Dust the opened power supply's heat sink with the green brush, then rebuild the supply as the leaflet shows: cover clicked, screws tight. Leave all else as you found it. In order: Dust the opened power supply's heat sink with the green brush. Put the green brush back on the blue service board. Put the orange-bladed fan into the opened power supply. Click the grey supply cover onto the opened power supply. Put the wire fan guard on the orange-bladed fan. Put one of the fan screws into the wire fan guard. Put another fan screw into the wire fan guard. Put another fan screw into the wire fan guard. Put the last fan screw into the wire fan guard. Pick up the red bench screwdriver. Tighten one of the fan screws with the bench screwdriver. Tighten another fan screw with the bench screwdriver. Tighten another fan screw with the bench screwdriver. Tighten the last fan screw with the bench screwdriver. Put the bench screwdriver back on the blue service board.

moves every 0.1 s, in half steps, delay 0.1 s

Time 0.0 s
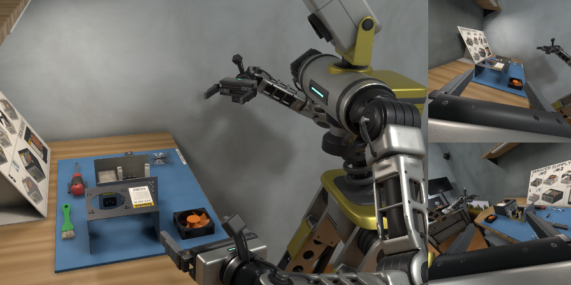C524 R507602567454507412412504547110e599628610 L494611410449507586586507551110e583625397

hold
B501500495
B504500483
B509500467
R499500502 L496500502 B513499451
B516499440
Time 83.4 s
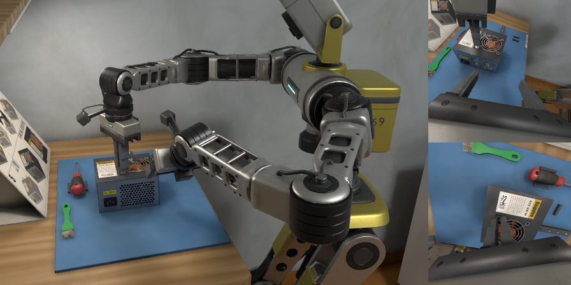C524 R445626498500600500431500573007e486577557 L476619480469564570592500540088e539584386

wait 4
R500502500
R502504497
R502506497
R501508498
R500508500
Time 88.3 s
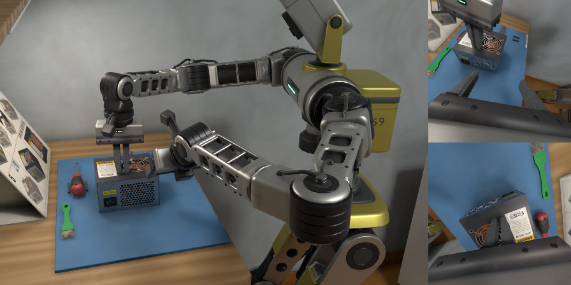C524 R445629497500600500400500495007e486584556 L476619480469564570592500540088e539584386

hold
R500498500
hold
hold
hold
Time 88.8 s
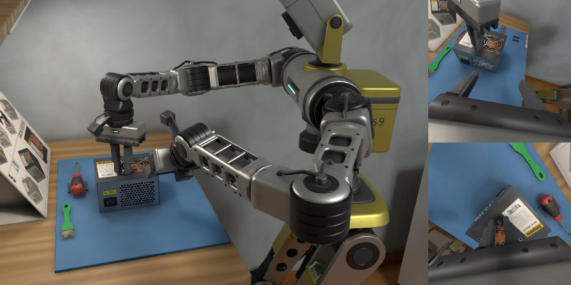C524 R445629497500600500403500524018e486585556 L476619480469564570592500540088e539584386

R500486500
R501474503500496500500
R499476513500474500500
R498486527500448500500
R497488533500422500500
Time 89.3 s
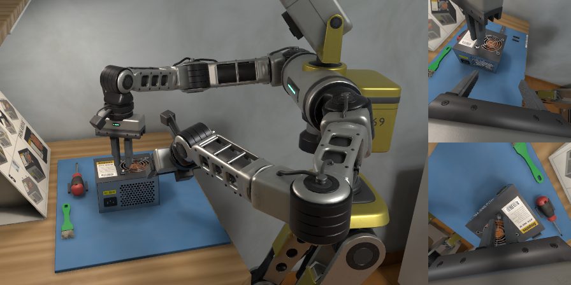C524 R445625499500600500401500511018e486584557 L476619480469564570592500540088e539584386

R497488533500406500500
R497492536500398500500e497490536
R496496537500394500503e498486538
R496498542501394498500
R498502543501396498500
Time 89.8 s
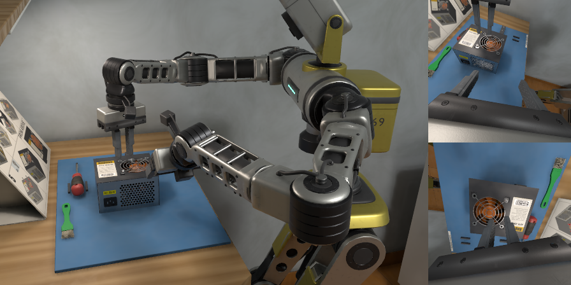C524 R444623509500600500429500430021e485581566 L476619480469564570592500540088e539585386

R497504545500396500500
R496504546498394499500
R497504545499394497500
R497506545501394498500
R497506545500396500500e507496539
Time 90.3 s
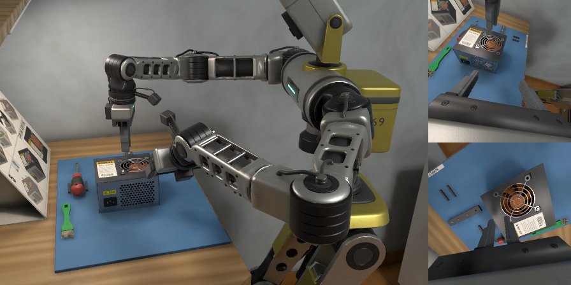C524 R443624521500600500518500402021e486582576 L476619480469564570592500540088e539585386

R497506545500396500500e509492540
R497508545500394500500
R498510543500394500503
R496514542501394498500
R496514542501394498500
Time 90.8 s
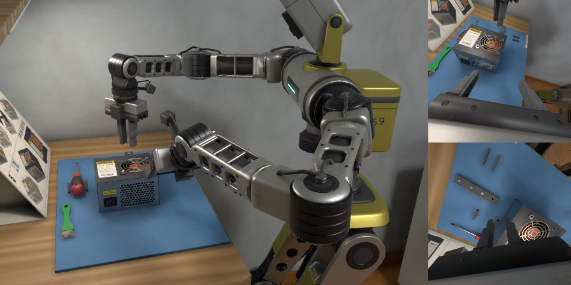C524 R442626533500600500591500459024e488582586 L476619480469564570592500540088e539584386

R496516542500396500500
R497516540500396500500e510500529
R498522534500394500500e507498523
R496528526498394499500
R498532522498394499500
